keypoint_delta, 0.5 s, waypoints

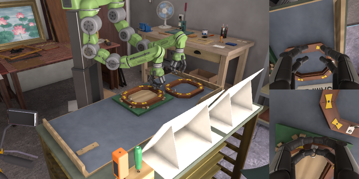R 143 696 1377, 0 100 0, 85 0 -53, 0, tips 19 -8 130, 18 5 130, -18 10 131, -18 -9 131. L 315 648 1537, 0 100 0, 88 0 48, 32, tips 19 24 146, 18 -24 147, -18 -24 147, -18 24 147. Base. Camera 1633, -1 46 89, 100 2 0

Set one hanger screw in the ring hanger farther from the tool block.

R500503500494499504507499496t500493500i500510501m500504500r500495500 L500500500496500498504500502i500500499m500500500r500501500 B500500500
